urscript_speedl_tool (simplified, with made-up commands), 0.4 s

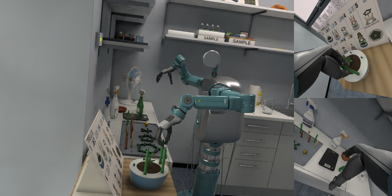R 179 260 1995, 0 100 0, -100 0 9, 96, tips 15 -12 123, 21 106 124, 4 106 125. L 128 425 1078, 1 100 -1, 81 0 58, 17, tips 14 -30 124, 21 -62 125, 5 -61 124. Base. Camera 607, 2 20 98, 99 -12 0

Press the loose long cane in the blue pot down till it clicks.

right: speedl(in_tool([0.000, 0.000, 0.000, 0.00, 0.00, 0.00]), a=5)
right: rq_move(0)
right: set_thumb([0.000, 0.000, 0.000])
right: set_index([0.000, 0.000, 0.000])
right: set_middle([0.000, 0.000, 0.000])
left: speedl(in_tool([-0.002, 0.001, -0.029, 0.05, 0.01, 0.00]), a=5)
left: rq_move(210)
left: set_thumb([0.000, 0.000, 0.000])
left: set_index([0.000, 0.000, 0.000])
left: set_middle([0.000, 0.000, 0.000])
set_base([0.000, 0.000, 0.000])
